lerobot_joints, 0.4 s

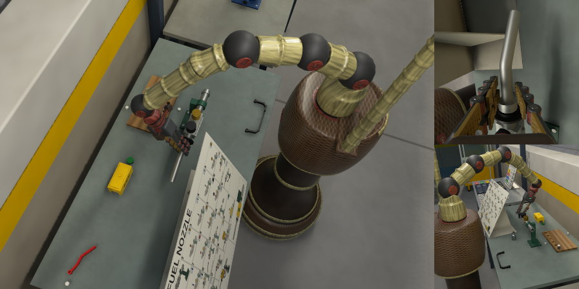R joints -21 61 11 65 14 73 -72, 575 279 178, -54 4 -84, 84 -7 -54, 31. Torso joints 424. Base. Camera 406 936 1556, 2 -46 -89, -97 -23 9
{"j1.pos": -20.9, "j2.pos": 61.1, "j3.pos": 11.3, "j4.pos": 64.5, "j5.pos": 14.1, "j6.pos": 73.1, "j7.pos": -72.0, "grip.pos": 23, "t1.pos": 424.4, "forward.pos": 0.0, "left.pos": 0.0, "turn_left.pos": 0.0}

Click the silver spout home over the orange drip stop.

{"j1.pos": -20.1, "j2.pos": 60.3, "j3.pos": 10.6, "j4.pos": 64.1, "j5.pos": 13.5, "j6.pos": 74.8, "j7.pos": -71.4, "grip.pos": 24, "t1.pos": 424.5, "forward.pos": 0.0, "left.pos": 0.1, "turn_left.pos": 0.0}
